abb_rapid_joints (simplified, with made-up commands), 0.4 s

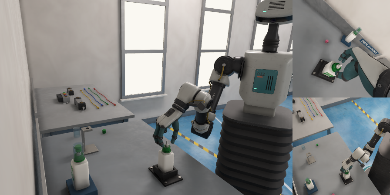R joints 15 11 127 -11 -110 30, 420 -324 975, 0 0 -100, 81 -59 0, 38, tips 15 20 124, 24 72 125, 6 73 125, -10 40 65, -21 40 59. Torso joints 360. Base. Camera 1128 -61 1375, -86 -44 -28, -46 89 2
MoveAbsJ [14.9,10.9,127.0,-11.3,-109.6,29.8], v10, fine, tool0;
g_MoveTo 37.7;
Set_thumb [15.0,20.2,124.1];
Set_index [23.6,72.4,124.9];
Set_middle [6.4,73.4,125.3];
Set_ring [-9.9,40.1,65.1];
Set_little [-21.3,39.7,58.5];
Set_torso [360.2];
Set_base [0.0,0.0,0.0];

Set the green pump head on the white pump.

MoveAbsJ [14.9,22.1,132.8,6.9,-111.4,29.5], v200, fine, tool0;
g_MoveTo 37.9;
Set_thumb [15.2,20.4,124.1];
Set_index [23.6,72.3,124.9];
Set_middle [6.4,73.8,125.2];
Set_ring [-9.9,40.1,65.3];
Set_little [-21.2,39.3,59.0];
